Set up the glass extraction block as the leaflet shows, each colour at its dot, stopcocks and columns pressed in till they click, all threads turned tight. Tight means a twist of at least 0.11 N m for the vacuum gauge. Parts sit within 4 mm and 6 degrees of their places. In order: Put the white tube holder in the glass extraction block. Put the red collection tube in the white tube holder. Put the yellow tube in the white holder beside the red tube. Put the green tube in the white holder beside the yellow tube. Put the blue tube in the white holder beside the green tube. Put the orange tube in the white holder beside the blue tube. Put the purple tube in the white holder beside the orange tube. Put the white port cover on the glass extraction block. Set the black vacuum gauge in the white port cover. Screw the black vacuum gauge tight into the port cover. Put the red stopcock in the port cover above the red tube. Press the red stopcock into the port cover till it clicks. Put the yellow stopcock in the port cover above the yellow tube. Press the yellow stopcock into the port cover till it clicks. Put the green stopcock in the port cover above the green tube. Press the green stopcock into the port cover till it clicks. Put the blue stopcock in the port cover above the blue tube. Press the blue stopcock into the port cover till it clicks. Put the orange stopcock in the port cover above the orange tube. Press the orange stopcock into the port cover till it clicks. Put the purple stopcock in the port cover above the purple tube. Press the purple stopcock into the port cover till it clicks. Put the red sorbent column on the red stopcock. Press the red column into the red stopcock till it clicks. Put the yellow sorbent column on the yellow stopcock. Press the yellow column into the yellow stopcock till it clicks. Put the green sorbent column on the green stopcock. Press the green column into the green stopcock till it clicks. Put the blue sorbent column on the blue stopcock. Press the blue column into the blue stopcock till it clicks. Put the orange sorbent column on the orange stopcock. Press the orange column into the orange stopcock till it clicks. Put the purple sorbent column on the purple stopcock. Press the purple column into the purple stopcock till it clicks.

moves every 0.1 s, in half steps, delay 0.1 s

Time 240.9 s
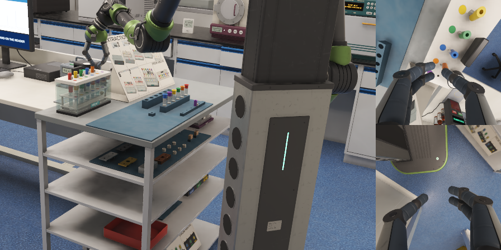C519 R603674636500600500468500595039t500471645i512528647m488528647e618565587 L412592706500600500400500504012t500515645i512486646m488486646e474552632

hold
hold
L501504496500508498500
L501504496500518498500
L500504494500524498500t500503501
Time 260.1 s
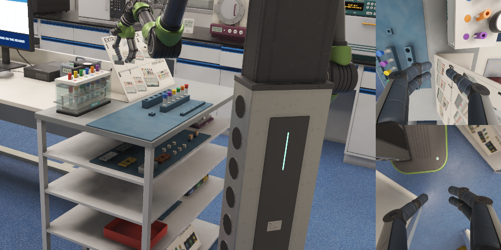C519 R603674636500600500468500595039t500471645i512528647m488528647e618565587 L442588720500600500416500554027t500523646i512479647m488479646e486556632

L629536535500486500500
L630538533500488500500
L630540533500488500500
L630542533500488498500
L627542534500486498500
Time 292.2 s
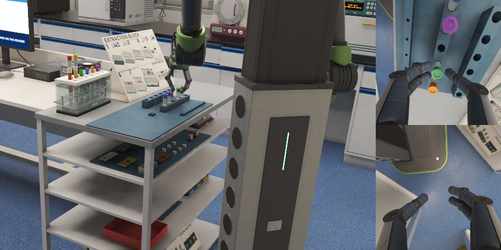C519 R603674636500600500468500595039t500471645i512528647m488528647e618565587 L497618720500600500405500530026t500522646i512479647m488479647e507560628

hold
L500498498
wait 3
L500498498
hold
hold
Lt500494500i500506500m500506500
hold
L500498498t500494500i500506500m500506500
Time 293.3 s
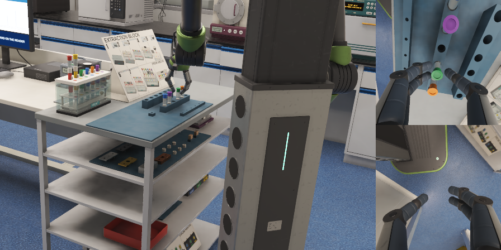C519 R603674636500600500468500595039t500471645i512528647m488528647e618565587 L497619720500600500405500530021t500519646i512482647m488481647e507560628

Lt500494500i500506500m500507500
Lt500494500i500506500m500507500
Lt500494500i500506500m500507500
Lt500498499i500502499m500502499
Lt500496498i500503498m500504498
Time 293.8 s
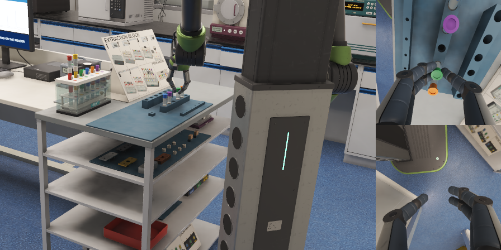C519 R603674636500600500468500595039t500471645i512528647m488528647e618565587 L498618720500600500405500530007t500513647i512488648m488489648e507560628

L500490498
L500470498
L495450497
L487440495
L464438487
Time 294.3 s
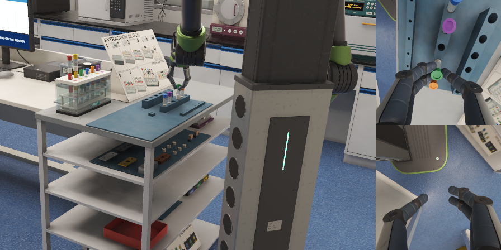C519 R603674636500600500468500595039t500471645i512528647m488528647e618565587 L497613720500600500405500530007t500512646i512488647m488489647e507560628

L438438478500498500500
L409440469
L391444464
L384448460
L382452460
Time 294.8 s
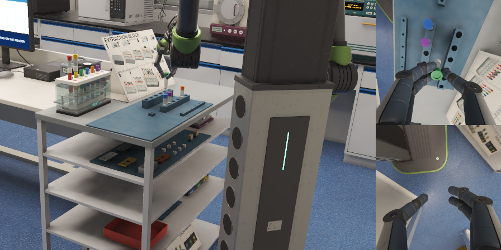C519 R603674636500600500468500595039t500471645i512528647m488528647e618565587 L482601715500600500404500529007t500512646i512488647m488489647e503561625

L380456459500498502500
L380458459
L380458459
L380460459500498500500
L378460459
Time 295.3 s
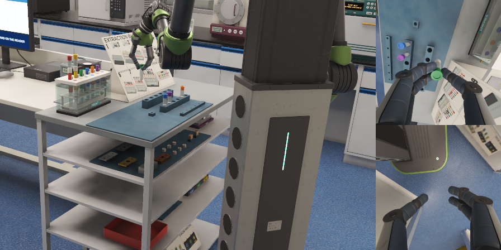C519 R603674636500600500468500595039t500471645i512528647m488528647e618565587 L456592707500600500404500529007t500512646i512488647m488489647e494562622

L378462459
L378462459
L380464459500498502500
L378464459
L378466459
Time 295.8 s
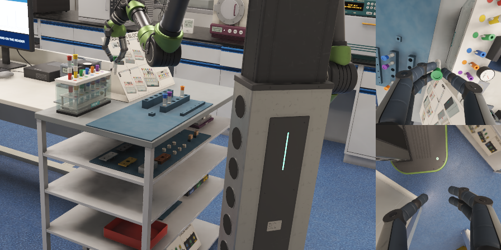C519 R603674636500600500468500595039t500471645i512528647m488528647e618565587 L430584698500600500404500527007t500512646i512488647m488489647e485561622

L380466459
L386466463
L401474467500498500500
L423484472
L451492481
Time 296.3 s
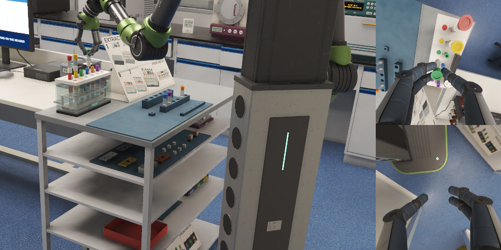C519 R603674636500600500468500595039t500471645i512528647m488528647e618565587 L406578691501600500404501527007t500512646i512488647m488489647e473556624

L476496490
hold
L500496498501500502500
hold
hold
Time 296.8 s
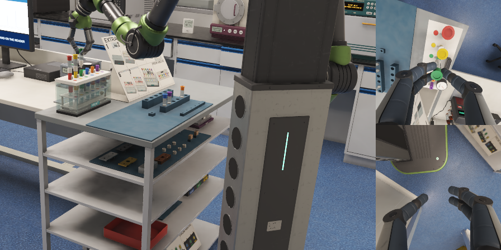C519 R603674636500600500468500595039t500471645i512528647m488528647e618565587 L401577689500600500403500526007t500512646i512488647m488489647e469555624

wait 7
L503498497
hold
hold
L502498499
hold
hold
L502498499
hold
hold
L502506500
L501512502
L500514502
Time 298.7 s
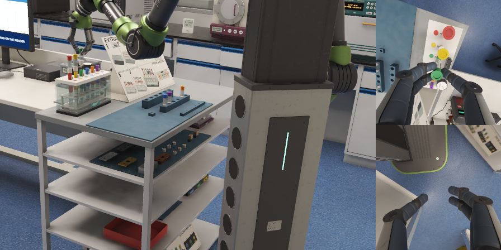C519 R603674636500600500468500595039t500471645i512528647m488528647e618565587 L401577689500600500404500526007t500512646i512488647m488489647e470555623

L500512502
L500512500
L502512499
L503508497
L502504499
